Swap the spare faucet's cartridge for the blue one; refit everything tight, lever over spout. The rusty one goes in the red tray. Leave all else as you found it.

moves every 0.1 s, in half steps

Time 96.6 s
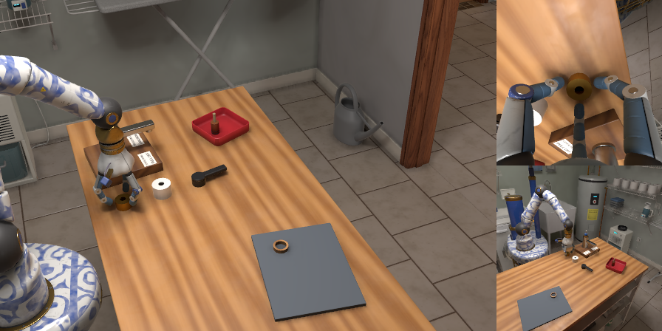C537 R411742547500600500416500555053t500465646i530517646m470517646e361630505

R500524500t500509498i490494497m510494497
R500516500t500501500i499499500m501499500
R500508500t500507498i491495498m508495498
Rt500496501i505503502m495503502
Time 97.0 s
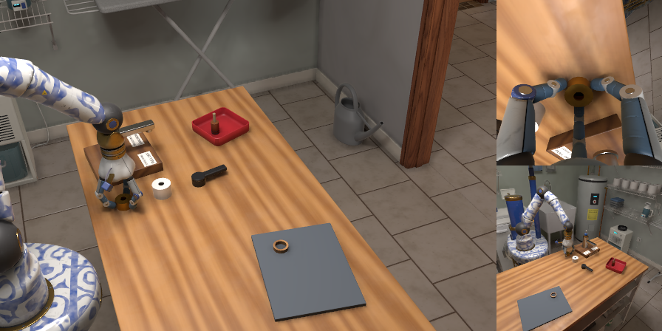C537 R411745547500600500416500555041t500471645i524514645m476514645e361631508

Ri504503502
Rt500500501i500500501m500500501
Rt500509498i489494497m511494497
Rt500501500i498499500m501500500
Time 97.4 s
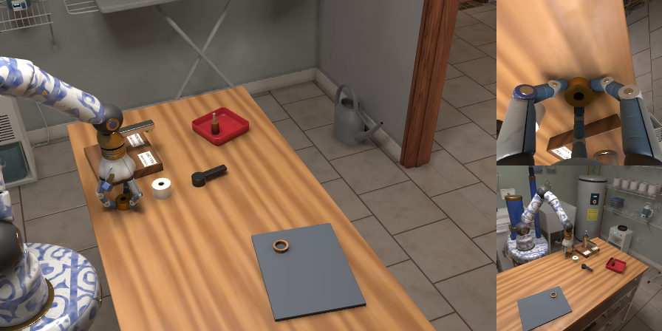C537 R411745547500600500416500555039t500472646i523513646m477513646e361631508

Rt500500501i497498501m503499501
Rt500504499i495497498m505497498
Rt500511496i486492494m514492494
Rt500516494i480489490m519489491
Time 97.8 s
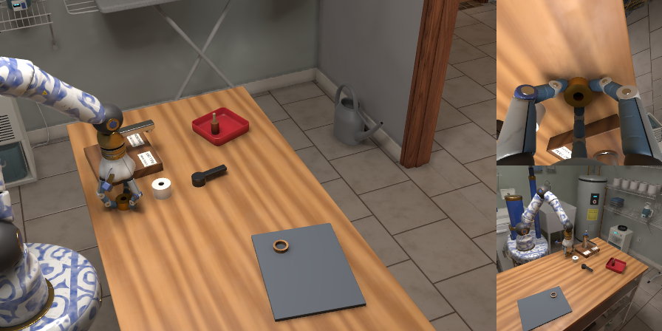C537 R411745547500600500416500555037t500472646i522512646m477513645e361631508

Ri482490491
Ri482490491
hold
hold
R500486500
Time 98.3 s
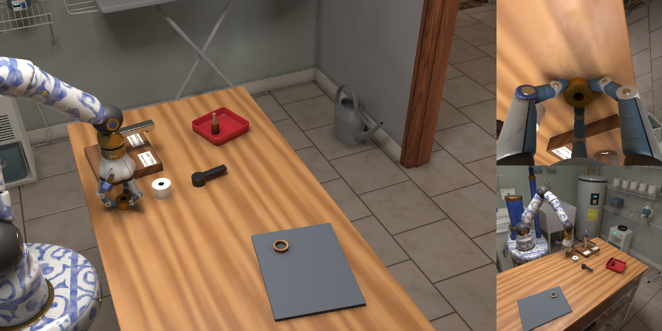C537 R411745547500600500416500555036t500473646i522512646m478513645e361631508

R500470500
R499448501
R500426503500498500500
R499406504499484501500
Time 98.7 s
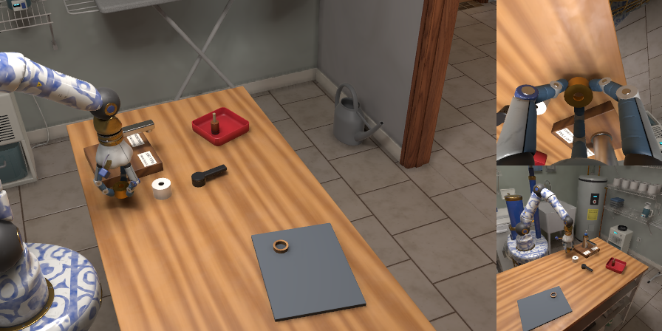C537 R411732547500600500415500553036t500473646i522512646m478513645e360628502

R498396509499468501500
R495394514500460500500
R494394521500460500500
R492396533499460501500
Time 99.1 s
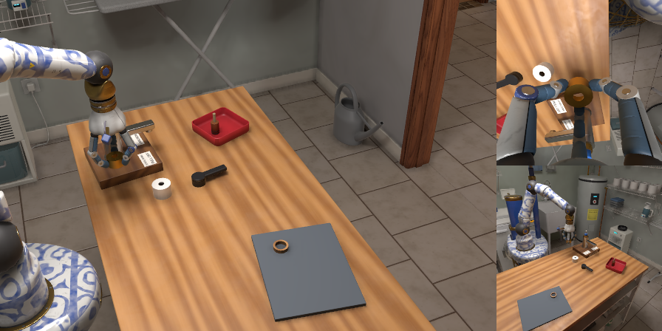C537 R410710550500600500404500529036t500473646i522512646m478513645e361622491

R488402546499460501500
R481418562500460503500
R478436575501460501500
R474458590501460501500
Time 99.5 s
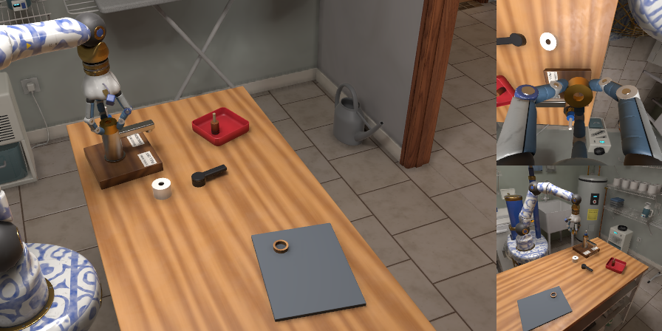C537 R406694563500600500400500501036t500473646i522512646m478513645e361624495

R472476599499458501500
R475494599499458501500e490554588
R476502592501460501500e492556580
R476506576503460503500
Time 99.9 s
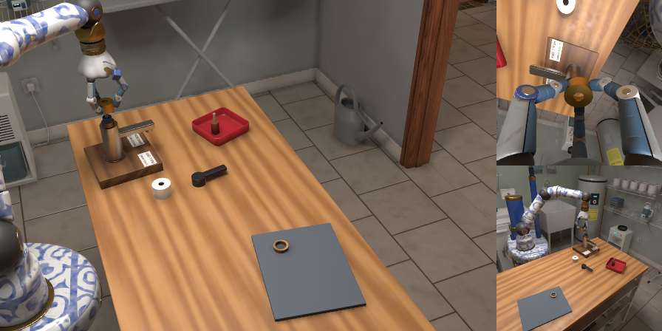C537 R400692583500600499404500472036t500473646i522512646m478513645e359634512

R483506560501460501500
R491504543501460501500i482491491
R493502529501460501500
R495500512503454503500
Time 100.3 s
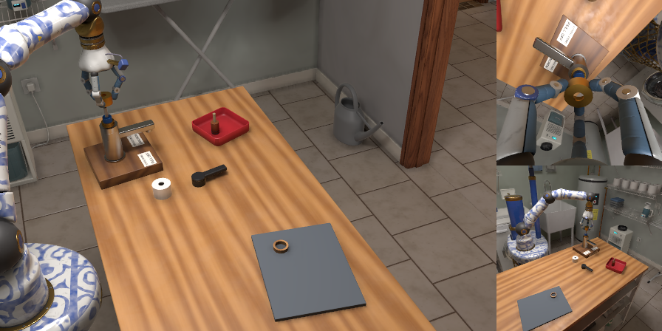C537 R398693591500600499416500445036t500473646i522512646m478513645e362640519

R500500503501450501500
R500500500501466501500
hold
hold
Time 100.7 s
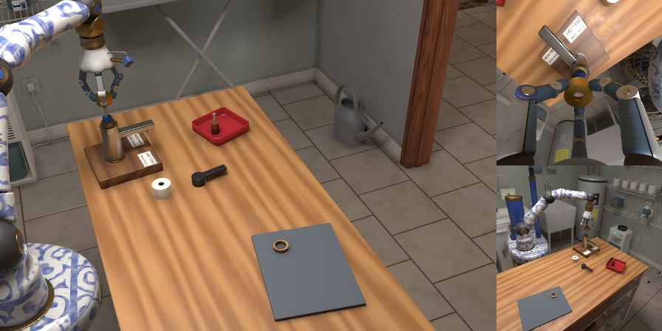C537 R398693591500600500429500430036t500473646i522512646m478513645e363640519

R501498499500500500500
hold
R500500500
R497508497
R497518494
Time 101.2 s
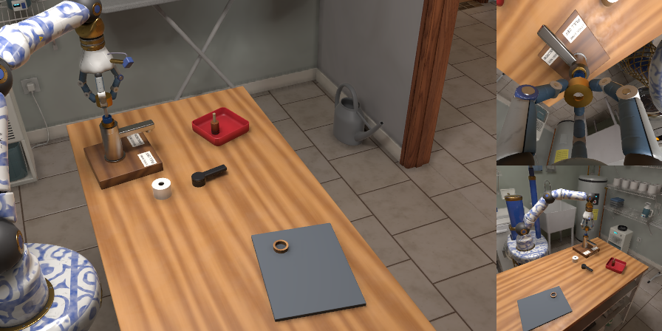C537 R397694591500600500429499430036t500473646i522512646m478513645e363640519

R498526496501500499500
R499530499
R499532499
R500532500
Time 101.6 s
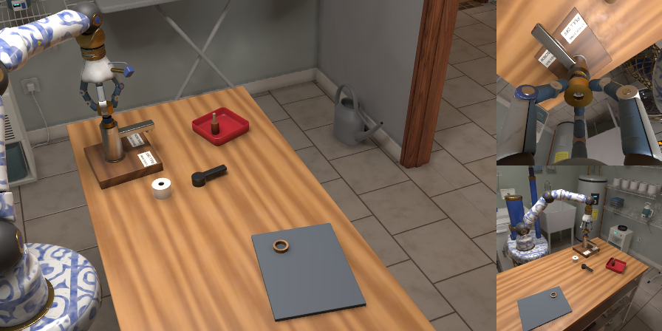C537 R397701590500600500429500430036t500473646i522512646m478513645e361639518

R500532500
R500530500
R500524497
R500516497
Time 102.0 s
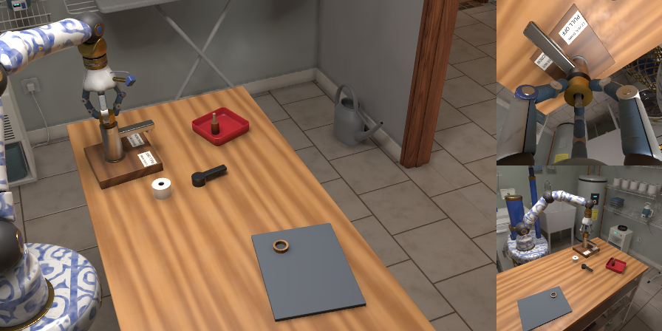C537 R397707590500600500429500430036t500473646i522512645m478513645e360640519

hold
R500502500
hold
hold
R500502500500544500500
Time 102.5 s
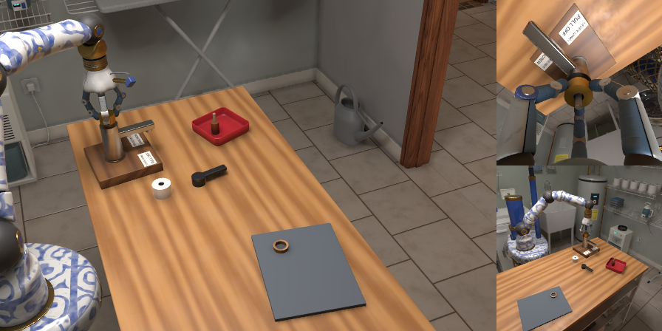C537 R397707590500600501427501432036t500473646i522512645m478513646e360640519

R500502500499588499500
R500502500499608499500i482492492
R500502500499610499500
R500502500499612499500e488516513
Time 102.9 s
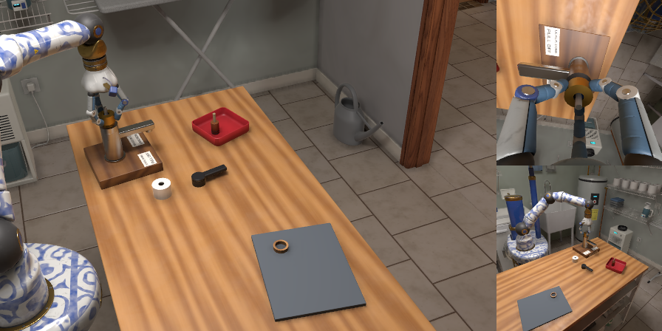C537 R397707591501600500400501500036t500473646i522513645m478513646e356643521

R501500501499612499500
R501500501500612500500
R501502501500612500500
R501502501499610499500
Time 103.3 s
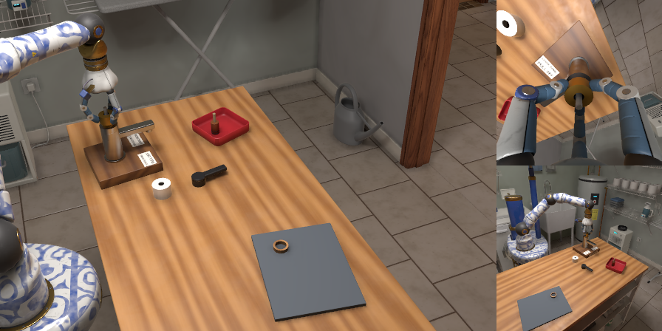C537 R397707591500600500431500572036t500473646i522513646m478514646e353646523

R501502501499610499500
R501502501499610499500
R501502501500610500500
R503502500500610500500
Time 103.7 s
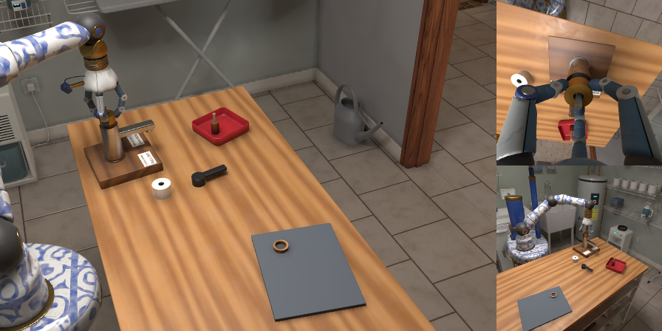C537 R397707591500600500502500600036t500473646i522512646m478513645e350650526

R503502500499612499500
R503502500499612499500
R503502500499610499500
R503502500500610497500
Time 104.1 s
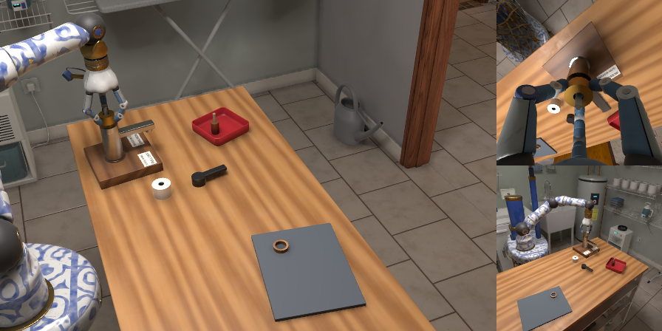C537 R398707591500600500573500569036t500473646i522512646m478513645e347655528

R503502500500610497500
R501502499499610499500
R503502500500610500500
R501502499499610499500
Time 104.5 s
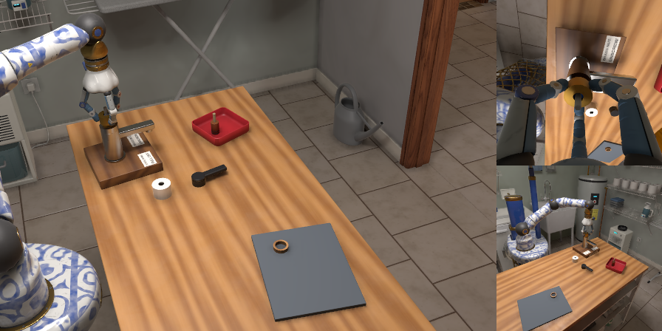C537 R398707590500600500600500497036t500473646i522512645m478513646e346659531

R501502499499610499500
R501502499499610499500
R501500499500610497500
R500502500499612499500
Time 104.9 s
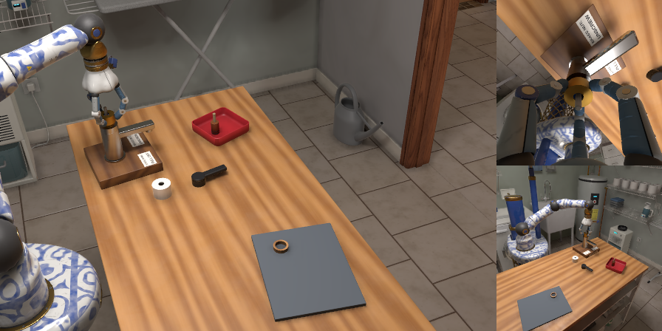C537 R398707590500600500568500427036t500473646i522513645m478513646e344662532

R500502500499612499500e499504501
R501502499499610499500t500514494i482493492m517488491
R500502500499610499500e499498499
R500502500499610499500
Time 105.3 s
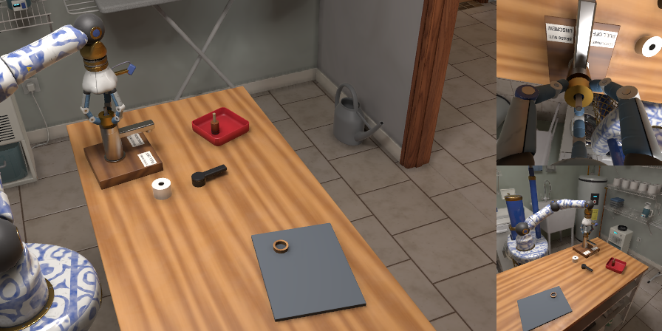C537 R397708590500600500496500400036t500473645i521513645m477513646e344663533

R500502500500604500500
R500502500500568500500
hold
hold
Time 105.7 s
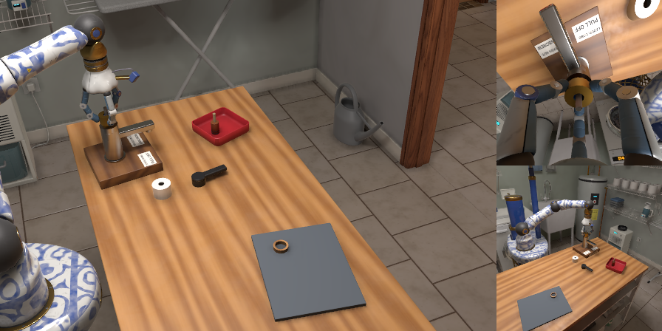C537 R397708590500600500457500410038t500472646i522514646m476514646e343665533

hold
Rt500507498i491495497m510494496
Rt500500501i499500500m501500500
Rt500499500i501500500m499500500
Rt500499500i501501500m499501500
Rt500498499i501501500m499501500
Rt500497500i502501500m498501500
Rt500497500i503502500m497501500
Rt500499500
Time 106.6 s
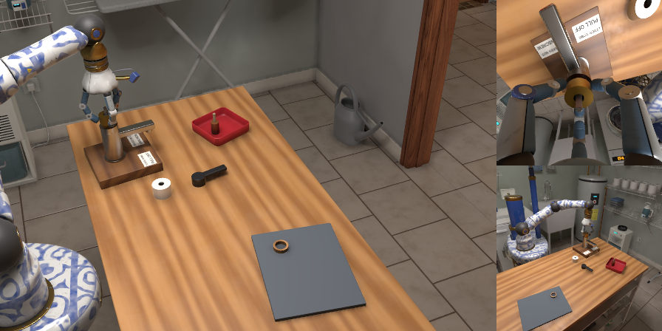C537 R397708590500600500457500410044t500469646i525515646m474515646e343665533

Rt500499500i503501500m497501500
Rt500498500i503501500m498501500
R500498500500476500500t500498501
R500498500500432500500
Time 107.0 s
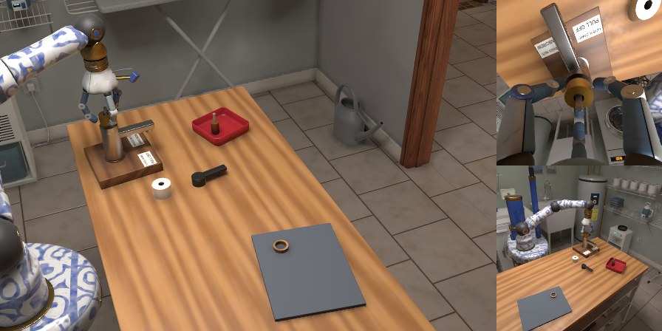C537 R397708590500600500463500407049t500467646i528517646m471516646e343664533

R500498500500398500500t500499501
R499498499501386501500m499501500
R499500499501384501500
R500498500501384501500i501500501
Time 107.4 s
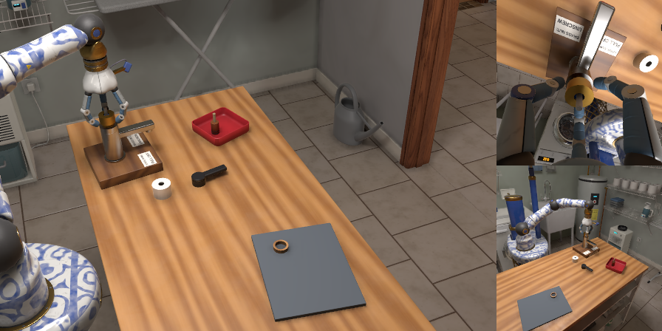C537 R397708590500600500538500407051t500466647i528517646m471517646e344660531

R500498500500384500500
R501498499500384500500
R500498500501384501500
R500498500500384503500
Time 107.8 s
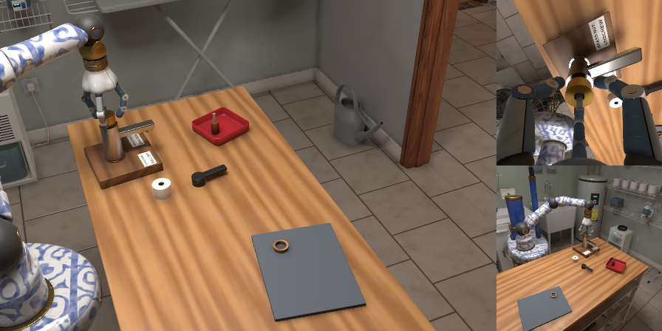C537 R397707590500600500594500466052t500466647i530517647m470517646e346655529

R500500500500384503500
R500498500501384501500
R500498500501384501500
R500498500501384501500
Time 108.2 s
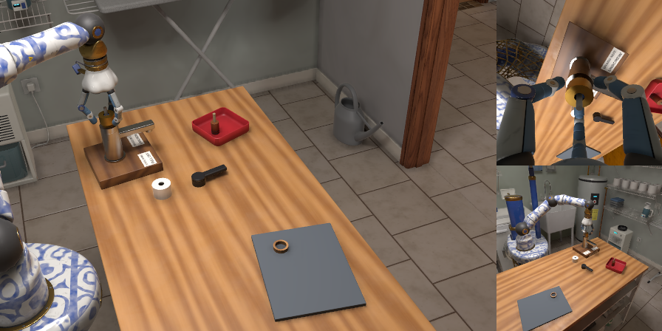C537 R397707590500600500588500547052t500466647i530517647m470517646e349651526

R500500500501384501500
R500498500501384501500
R500498500500384500500
R501498499500384500500
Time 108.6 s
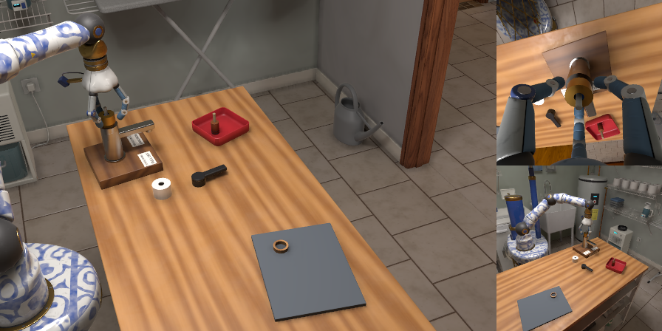C537 R397707591500600500525500597052t500466647i530517647m470517646e352647524

R499498499500384503500
R499498499500384503500
R500500500501384501500
R500498500501384501500
